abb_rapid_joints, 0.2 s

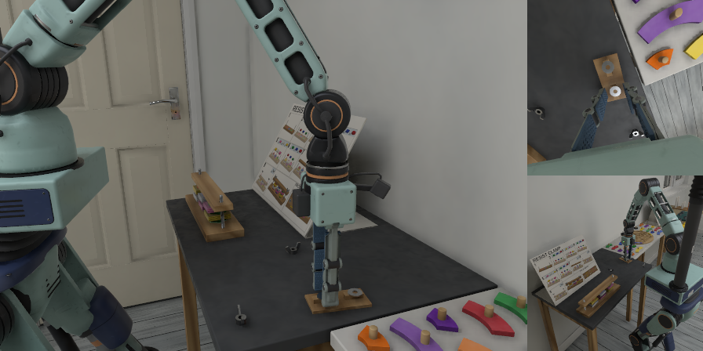R joints 14 46 -2 103 3 31 -21, 504 -134 36, 0 0 -100, 6 -100 0, 38. Torso joints 380. Base. Camera 355 -714 386, 9 96 -26, 99 -10 -3
MoveAbsJ [14.2,46.4,-2.0,102.7,2.5,31.1,-21.1], vmax, fine, tool0;
g_MoveTo 37.7;
Set_torso [380.1];
Set_base [0.0,0.0,0.0];

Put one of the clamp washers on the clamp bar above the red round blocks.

MoveAbsJ [14.2,46.8,-1.9,102.7,2.5,30.6,-21.2], vmax, fine, tool0;
Set_base [-0.1,0.0,0.0];
